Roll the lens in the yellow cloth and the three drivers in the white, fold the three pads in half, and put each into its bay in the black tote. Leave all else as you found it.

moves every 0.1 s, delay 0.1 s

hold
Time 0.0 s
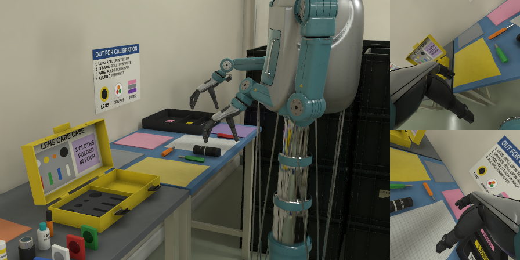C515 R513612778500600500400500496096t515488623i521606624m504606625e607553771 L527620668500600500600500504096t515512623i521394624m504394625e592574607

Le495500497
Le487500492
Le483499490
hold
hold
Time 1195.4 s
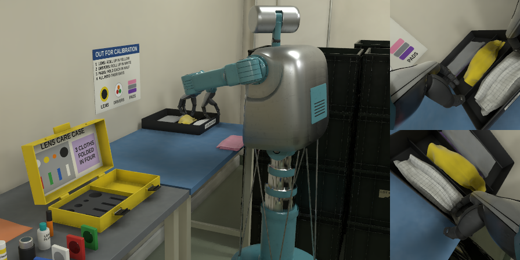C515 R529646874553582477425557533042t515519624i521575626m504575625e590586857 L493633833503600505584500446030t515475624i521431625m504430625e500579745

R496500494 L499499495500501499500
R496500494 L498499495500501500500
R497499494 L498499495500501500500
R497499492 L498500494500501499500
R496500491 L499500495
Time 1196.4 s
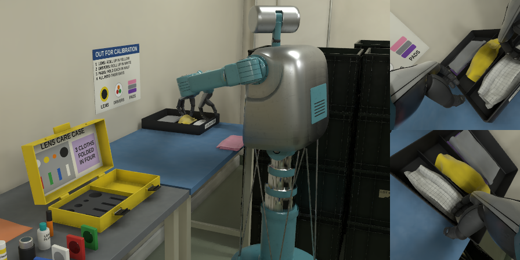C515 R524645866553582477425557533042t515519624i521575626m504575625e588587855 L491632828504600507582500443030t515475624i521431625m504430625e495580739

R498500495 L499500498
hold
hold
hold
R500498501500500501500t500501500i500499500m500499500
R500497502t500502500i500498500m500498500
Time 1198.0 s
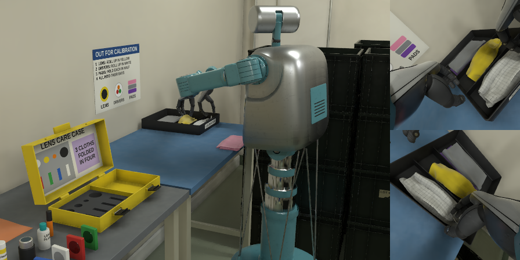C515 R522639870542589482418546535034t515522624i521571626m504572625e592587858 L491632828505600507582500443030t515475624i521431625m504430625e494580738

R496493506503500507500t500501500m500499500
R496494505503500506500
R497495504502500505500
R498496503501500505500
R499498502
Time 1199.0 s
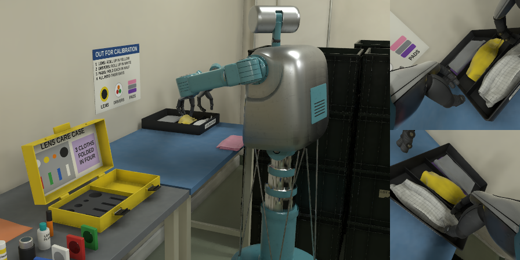C515 R519635873529595487413531537033t515523624i521570626m504571625e598587860 L491632828505600507582500443030t515475624i521431625m504430625e494580738

R502505506498500496500t500501500i500499500m500499500
R503506507498500496500t500506499i500496499m500498499
R504507507498500495500t500500501i500499500m500498500
R504507507498500495500t500501500m500499500
R503507507498500496500t501509498i499494499m500497500
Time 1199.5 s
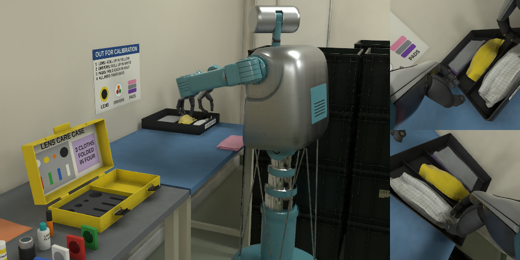C515 R521638877536592484416540536024t515528624i521566625m504568625e595586859 L491632828505600507582500443030t515475624i521431625m504430625e494580738

R503507506499500496500t500503500i500497500m500496500
R503508504499500497500m500496500
R502508502499500497500t500501500i500499500m500499500
R501508501t500508498i500495499m500498499
R501508501t499500500i500501500m500500501
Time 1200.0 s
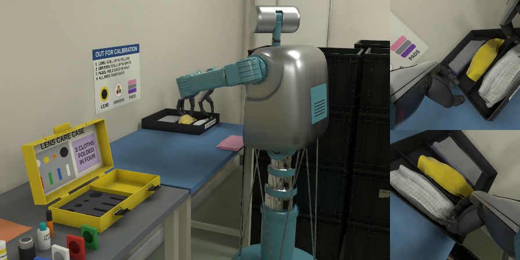C515 R522642879542589482418546535016t516532624i521562625m504564625e591586858 L491632828505600507582500443030t515475624i521431625m504430625e494580738

R501509500500499499500t500502500i500499500m500499500
R501509499t500495501i500502501
R500509499t500497501m500499500
R501508500
R501506500
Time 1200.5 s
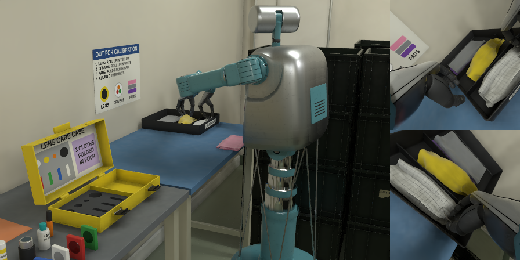C515 R523647879543589482418547534016t515532624i521562625m504563625e590587856 L491632828505600507582500443030t515475624i521431625m504430625e494580738

R501505500
hold
hold
hold
R500501500501501502500
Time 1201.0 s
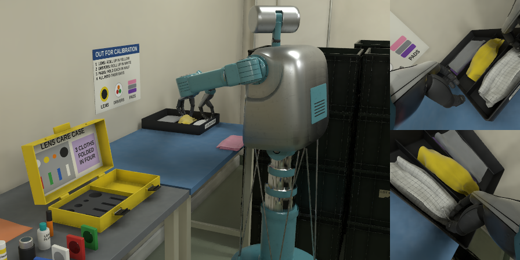C515 R523649879543589482418546534017t515531625i521562625m504563625e590588856 L491632828505600507582500443030t515475624i521431625m504430625e494580738

R501502501502501504500t500501500
R502502501502500506500i500499500m500499500
R502502500502500507500i500499500m500499500
R502502500502500506500t500505499i500497500m500499500
R501501500502500505500t500503500i500498500m500498500
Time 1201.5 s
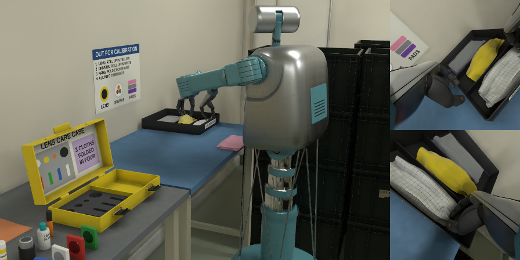C515 R523650879534593485415538537015t515532624i521562625m504562625e596590858 L491632828505600507582500443030t515475624i521431625m504430625e494580738

R500501500502500504500t500503500m500499500
Rt500505498i500496498m500497499
R500500500501500502500t500503500i500496500m500495500
R500500500t500501500i500499500m500499500
Rt500503499i500498499m500500499
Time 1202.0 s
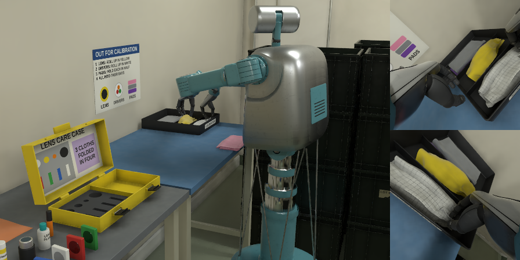C515 R523650879529595488413532537005t515538624i521557625m504558625e600592859 L491632828505600507582500443030t515475624i521431625m504430625e494580738

R500500500500500501500t501509497i500494498m500498499
hold
hold
hold
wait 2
R500499500500500499500
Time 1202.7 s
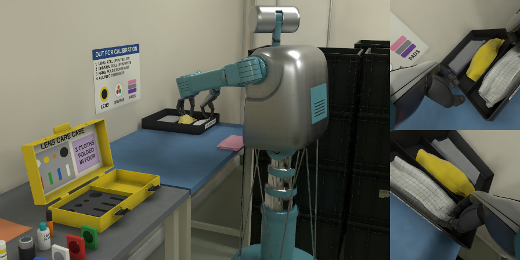C515 R523650879528595488413531538000t515542622i521555624m504556624e601592859 L491632828505600507582500443030t515475624i521431625m504430625e494580738

R500497500
R499495500499500499500m500499500e497494502
R498494500499500499500
R498494500500500499500
R498494499500500498500t501505499
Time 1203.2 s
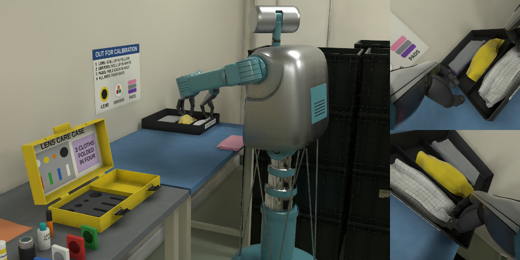C515 R523648879530595487413533537000t515542622i521555624m504555624e600590860 L491632828505600507582500443030t515475624i521431625m504430625e494580738

R498493500
R498493500
R497493499t501505498i499495498
R497493499
R496493499t501505498
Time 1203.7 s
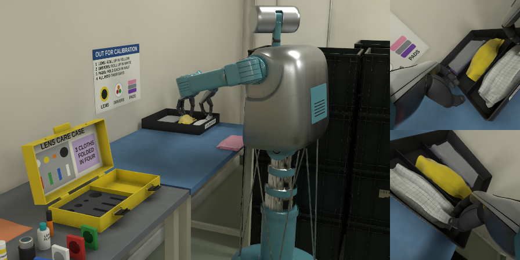C515 R522644879531594487414534537000t515543623i521555625m504555624e598589860 L491632828505600507582500443030t515475624i521431625m504430625e494580738

R495492499
R496493499
R497496500
R499498500
hold
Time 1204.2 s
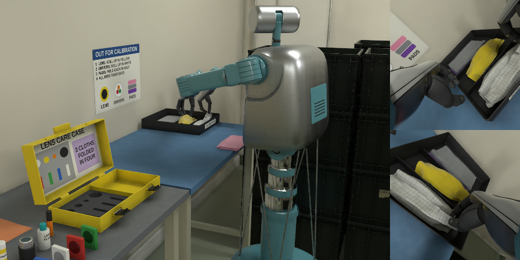C515 R520641878531594487414534537000t515543623i521555625m504555624e596587859 L491632828505600507582500443030t515475624i521431625m504430625e494580738

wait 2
R500499500
R500498500
R500497500
R500497499
R500496499
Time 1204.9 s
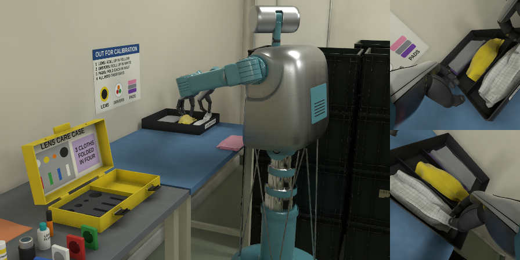C515 R520640878531594487414534537000t515543623i521555625m504555624e596587860 L491632828505600507582500443030t515475624i521431625m504430625e494580738

R500496499
R500496499
R500496498
R500496498
R500496499
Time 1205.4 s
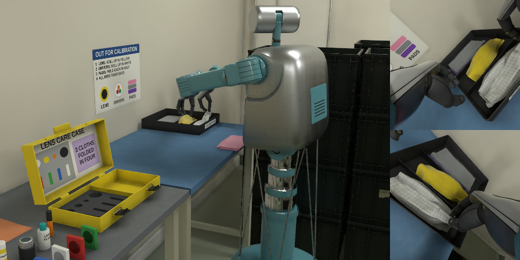C515 R520638877531594487414534537000t515543623i521555625m504555624e596587860 L491632828505600507582500443030t515475624i521431625m504430625e494580738

R500496499
R501497499
R501497498
R501497498
R502497498
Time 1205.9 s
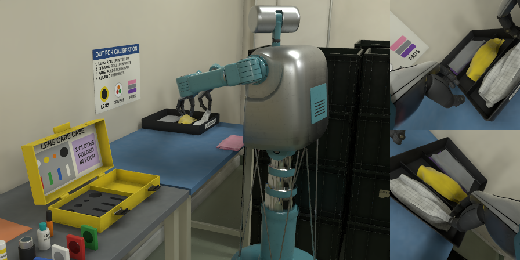C515 R520636877531594487414534537000t515543623i521555625m504555624e597586860 L491632828505600507582500443030t515475624i521431625m504430625e494580738

R502497498500500501500
R502497498
R502497499
R501498499
R501499499
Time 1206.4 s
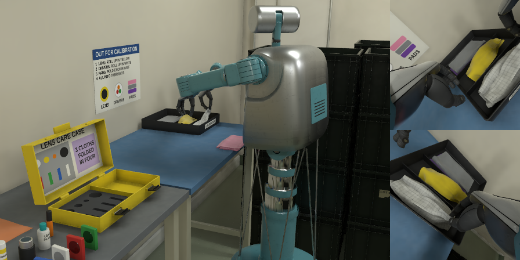C515 R521635876530594487413533537000t515543623i521555625m504555624e599586861 L491632828505600507582500443030t515475624i521431625m504430625e494580738

R501499499
hold
hold
R499500500
R496500500500499501500 L498500500 B498500499
R493500500 L494500500 B495499497
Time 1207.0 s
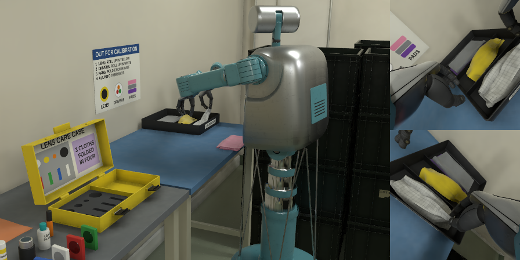C515 R521634875530594487413533537000t515543623i521555625m504555624e599586861 L491632828505600507582500443030t515475624i521431625m504430625e494580738

R490500500 L490500499500499501500 B493498496
R486500501500499500500 L488499500 B491498495
R482500501 L485500500500499500500 B488498493
R480499501501498500500 L482500499500498500500 B487497492
R480499501 L483499499501498500500 B486497492
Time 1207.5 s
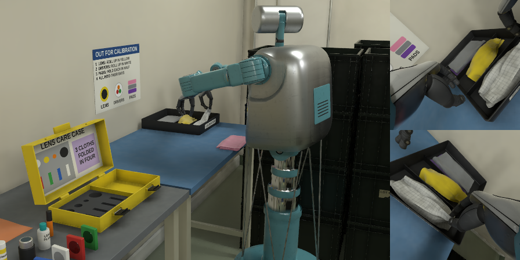C515 R521635875530594486413533537000t515543623i521555625m504555624e598585857 L491632828505600507582500442030t515475624i521431625m504430625e498580737

R480500502500499500500 L483500500 B487497493
R481501501500499500500 L483501499500499500500 B488498493
R483500500 L485500499500498500500 B489498494
R487500500500499500500 L489499500 B491498495
R491500501 L493499500 B494498496
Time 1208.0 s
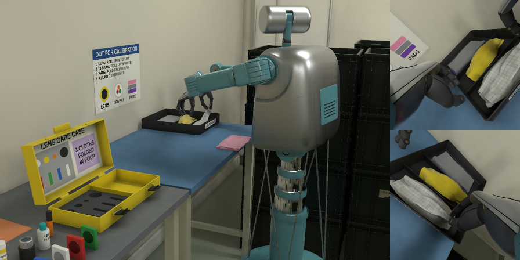C515 R522634875530594487413533538000t515543623i521555625m504555624e596581848 L491632828505600507582500442030t515475624i521431625m504430625e504579736

R495500501501499501500 L496500500
hold
R499501500500500500500
R500500500 L500500500
hold
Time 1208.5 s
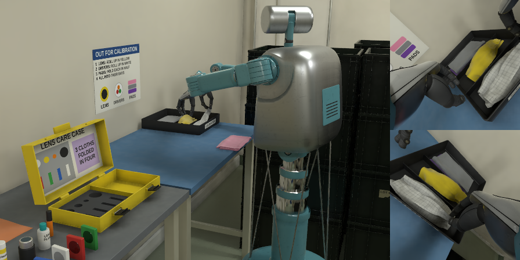C515 R522635876530595487413532537000t515543623i521555625m504555624e595580846 L492632828505600507582500442030t515475624i521431625m504430625e505579736

hold
hold
R501500499500500501500
R502500499501500501500
R502501499501500502500
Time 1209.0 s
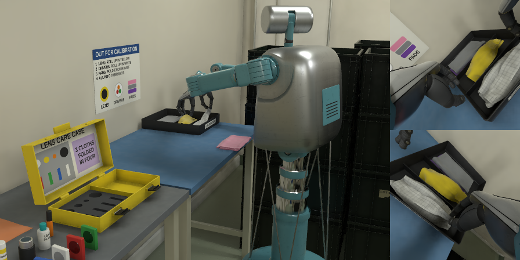C515 R522634876529595487413532537000t515543623i521555625m504555624e596580847 L491632828505600507582500442030t515475624i521431625m504430625e505579736

R502502498501500502500
R503502499501500503500
R504501499501500503500
R504501498501500503500
R503502498501500503500
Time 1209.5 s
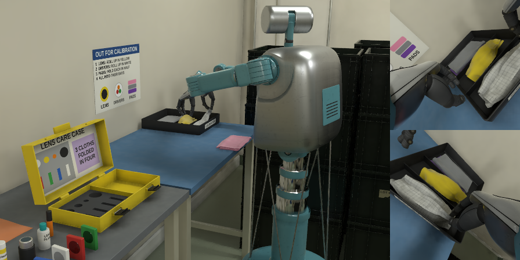C515 R524635875525596489411527538000t515543623i521555625m504555624e601583849 L492632828505600507582500442030t515475624i521431625m504430625e505579736

R503502498501500503500
R503502499501500502500
R503502499501500502500
R503502499501500503500
R503503499501500503500
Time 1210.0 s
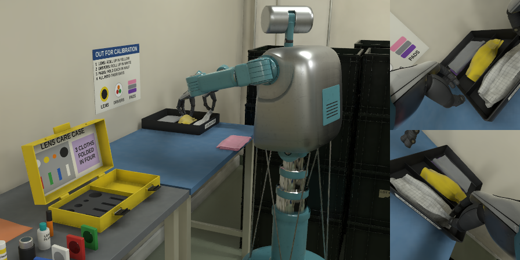C515 R525636874520598492410521539000t515543623i521555624m504555624e606586851 L492632828505600507582500442030t515475624i521431625m504430625e505579736

R503503499501500503500
R503503498
R503503498501500502500
R503503499501500503500
R503503500
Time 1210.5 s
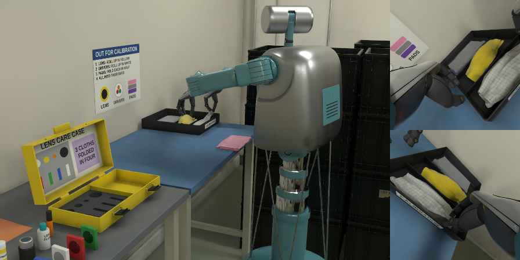C515 R526638874515599494409516539000t515543623i521555624m504555624e611589852 L492632828505600507582500442030t515475624i521431625m504430625e505579736

R501503499501500501500
R501502500501500501500
R501501500
hold
hold
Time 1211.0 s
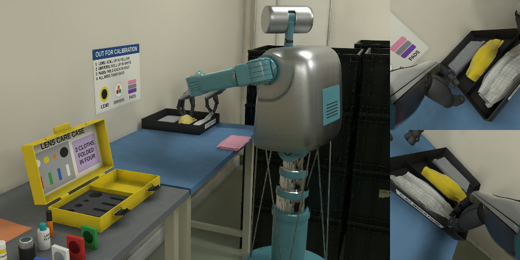C515 R527639873513599495409514539000t515543623i521555624m504555624e614590852 L492632828505600507582500442030t515475624i521431625m504430625e505579736

hold
R498500500 L499500500
R495500500 L496500500 B497499499
R492500501500499500500 L492500500500499500500 B494499497
R489499501 L490499500 B492499496
R485499501 L488499500500499500500 B490498495
R482500502500499500500 L484500500 B488497494
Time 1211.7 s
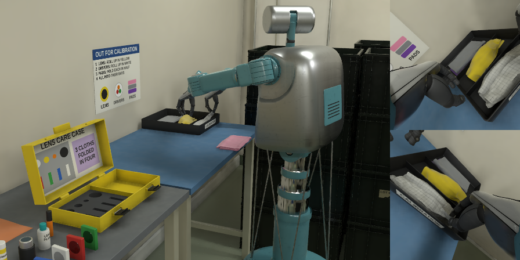C515 R527639873513599494409514539000t515543623i521555624m504555624e613589850 L491632828505600507582500442030t515475624i521431625m504430625e507579736

R482500502500498500500 L483500501500499500500 B487497493
R481500502 L483500501 B486497493
R480500502501499501500 L483500500500498500500 B486497494
R481500502501499501500 L484500500 B487498494
R483499502500499500500 L486500501 B489498494
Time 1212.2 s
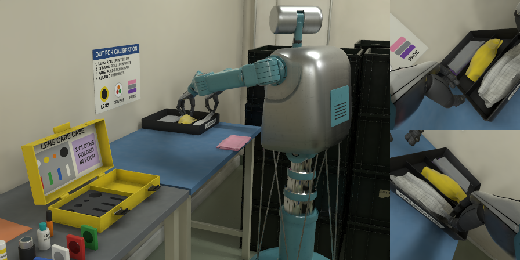C515 R527639873513599494409514539000t515543623i521555624m504555624e610586842 L492632828505600507582500442030t515475624i521431625m504430625e515578737

R486500501500499500500 L487500500500499501500 B491498495
R489500501 L490500500 B493498497
R494500502 L494500500 B496499498
R497500501500499500500
hold
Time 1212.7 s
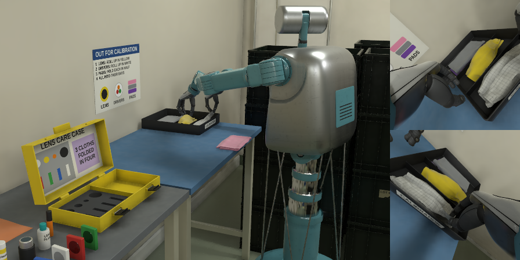C515 R527639873512599494409514539000t515543623i521555624m504555624e606581834 L492632828505600507582500442030t515475624i521431625m504430625e520577738

L500501501
hold
hold
hold
hold
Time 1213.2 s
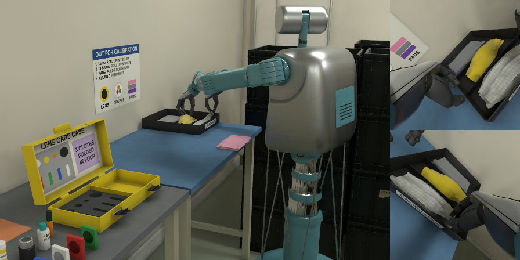C515 R527639874513599494409514539000t515543623i521555624m504555624e605580834 L491632828505600507582500442030t515475624i521431625m504430625e520577738

R501500499t501504499i500496499
R503500499t501503499
R503500499501500501500t501501500i500498500m500501501
R504501499t500496501i500502500m500503501
R504501498500500501500t500490502i500506501m500506501
R504501498500500502500t500492501i500504500m500503500
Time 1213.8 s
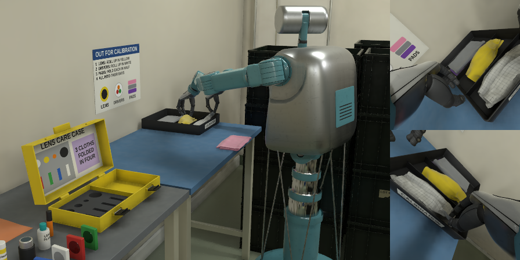C515 R528639873512599495409513539000t515542623i521555625m504556625e609583836 L491632828505600507582500442030t515475624i521431625m504430625e520577738

R505502498501500502500t500490500i500508500m500507500
R505502498t500497500i500502500m500502500
R504501497500500501500t500494500i500506500m500506500
R504502498501500502500t500497500i500503500m500503500
R504502498501500502500t500493500i500507500m500507500
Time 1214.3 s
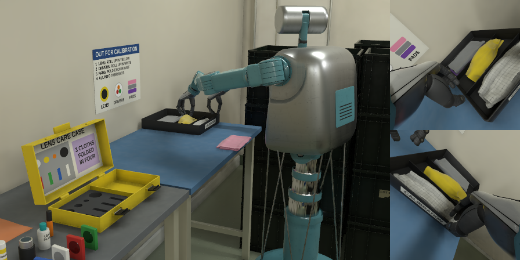C515 R530640872509600496408510539017t515531624i521563625m504563625e615586839 L491632828505600507582500442030t515475624i521431625m504430625e520577738

R504502498500500502500t500498500i500502500m500502500
R502503498500500502500t500493500i500506500m500506500
R502503498501500502500t500497500i500502500m500502500
R503504498501500502500t500493500i500507500m500507500
R503504498501500502500t500498500i500502500m500502500
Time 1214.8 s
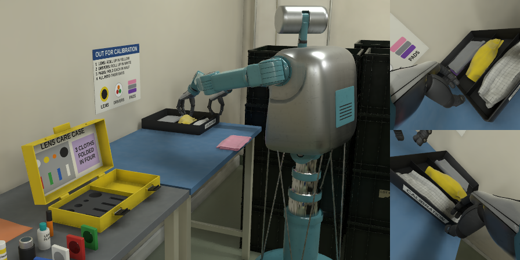C515 R532641871505600498408506539032t515523624i521570625m504570625e620590840 L491632828505600507582500442030t515475624i521431625m504430625e520577738

R502504498501500502500t500493500i500507500m500507500
R502505497501500502500t500497500i500502500m500502500
R502505497501500502500t500493500i500506500m500506500
R502505497501500502500t501498500i500502500m500502500
R502505497501500503500t501494500i500506500m500506500
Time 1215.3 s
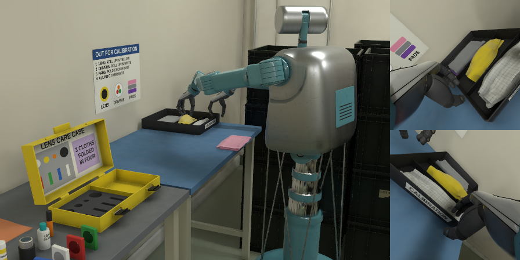C515 R533643870501600500408501539045t515517624i521576625m504577625e624593841 L491632828505600507582500442030t515475624i521431625m504430625e520577738

R501504497t500498500i500502500m500502500
R501505497501500502500t500493500i500506500m500506500
R499505496501500503500t500498500i500502500m500502500
R499505496t500493500i500507500m500507500
R499505496501500502500t500498500i500502500m500502500
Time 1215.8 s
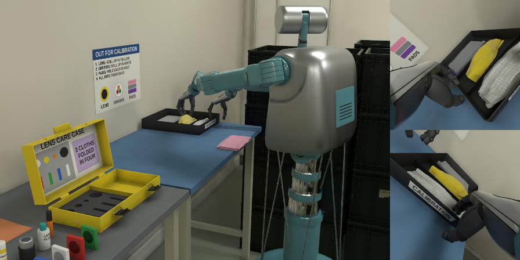C515 R533646868497600502408496539058t515510624i521583625m504583625e627596840 L491632828505600507582500442030t515475624i521431625m504430625e520577738

R499505495501500502500t500494500i500506500m500506500
R499504495501500502500t500498500i500502500m500502500
R500503494t500493500i500506500m500506500
R500503493500500501500t500498500i500502500m500502500
R499503492500500502500t500493500i500506500m500507500
